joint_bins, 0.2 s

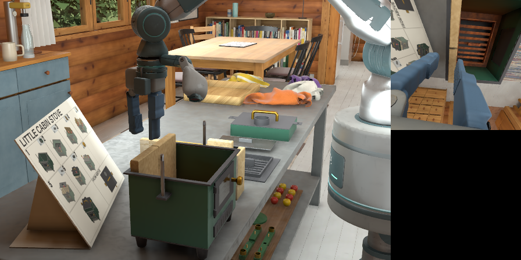R joints -20 43 81 -1 56 -41, 638 220 257, 1 -1 -100, -88 48 -1, 36. Torso joints 241. Base. Camera 479 1291 590, 5 -96 -29, -100 -5 0

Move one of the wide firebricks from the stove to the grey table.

124 133 122 129 129 103 103 128 128 128 128
